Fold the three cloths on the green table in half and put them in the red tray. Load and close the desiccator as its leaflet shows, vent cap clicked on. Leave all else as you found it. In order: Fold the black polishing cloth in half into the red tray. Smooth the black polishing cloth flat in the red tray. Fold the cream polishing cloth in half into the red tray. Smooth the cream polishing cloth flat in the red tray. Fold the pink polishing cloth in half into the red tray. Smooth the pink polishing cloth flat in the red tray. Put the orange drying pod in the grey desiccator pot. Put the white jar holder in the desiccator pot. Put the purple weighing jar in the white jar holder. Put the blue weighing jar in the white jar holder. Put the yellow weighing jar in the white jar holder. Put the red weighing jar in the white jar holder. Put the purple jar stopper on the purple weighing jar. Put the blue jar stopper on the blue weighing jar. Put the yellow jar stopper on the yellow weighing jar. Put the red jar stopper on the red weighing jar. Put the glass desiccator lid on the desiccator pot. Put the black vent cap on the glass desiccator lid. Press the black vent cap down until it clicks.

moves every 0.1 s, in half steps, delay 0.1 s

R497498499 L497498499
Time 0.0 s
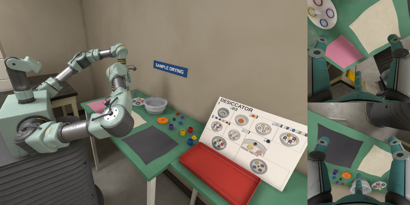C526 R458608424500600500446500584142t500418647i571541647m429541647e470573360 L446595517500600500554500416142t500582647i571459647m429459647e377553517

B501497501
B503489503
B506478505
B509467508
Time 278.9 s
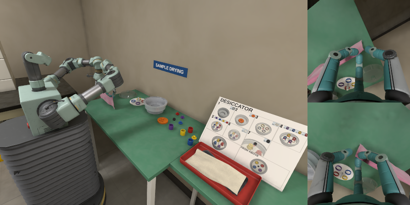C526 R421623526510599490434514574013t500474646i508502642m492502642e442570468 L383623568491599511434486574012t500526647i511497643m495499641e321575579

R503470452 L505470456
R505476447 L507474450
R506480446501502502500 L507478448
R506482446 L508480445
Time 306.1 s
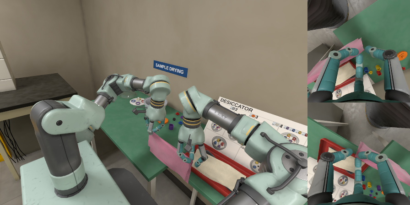C526 R538611354509599490436514575013t500474646i508502642m492502642e569563301 L503611396490599510435486575012t500526647i511497643m495499641e452566431

hold
B501499500
B501498500
B502496500
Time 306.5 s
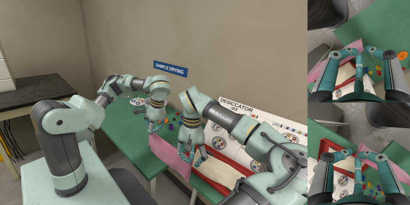C526 R538611354509599489436514575013t500474646i508502642m492502642e569563301 L502611396491599510435486575012t500526647i511497643m495499641e453566430

B502495500
B502494500
B502494500
B503493500
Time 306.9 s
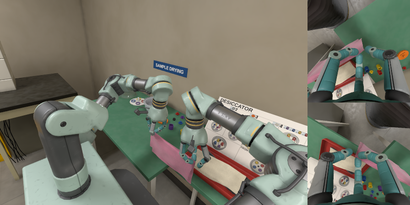C526 R541611353509599489436514575013t500474646i508502642m492502642e571563300 L505611395491599510435486575012t500526647i511497643m495499641e454566429

B503493500
B503492500
B504491500
B504490500
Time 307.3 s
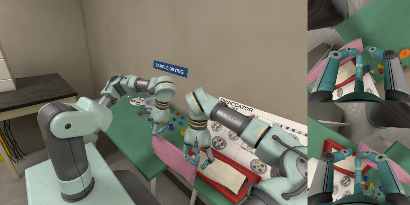C526 R543611351509599489436514575013t500474646i508502642m492502642e574563298 L507611394491599510435486575012t500526647i511497643m495499641e457566428

B504490500
B504490500
B504490500
B504490500
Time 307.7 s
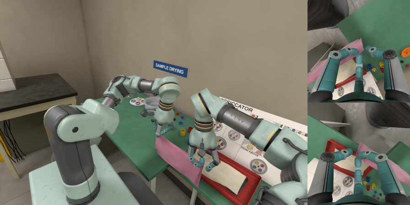C526 R547611349509599489436514575013t500474646i508502642m492502642e578563296 L511611391491599510435486575012t500526647i511497643m495499641e461566426

B504490500
B505489500
B505489500
B504489500
